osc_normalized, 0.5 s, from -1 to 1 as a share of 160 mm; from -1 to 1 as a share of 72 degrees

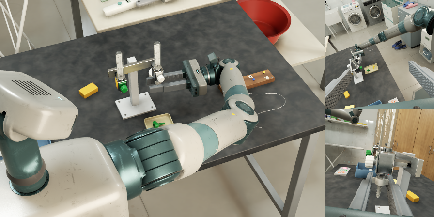R 585 -470 141, 20 98 0, 98 -20 0, 30. L 468 60 584, -21 -83 -51, -95 31 -11, 128. Camera -565 27 1329, 63 -29 -72, -43 -90 -1

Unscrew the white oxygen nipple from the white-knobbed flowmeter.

[0.049, -0.025, 0.001, -0.001, 0.000, -0.345, 1.00, -0.005, -0.001, 0.002, 0.000, 0.000, 0.000, -1.00]
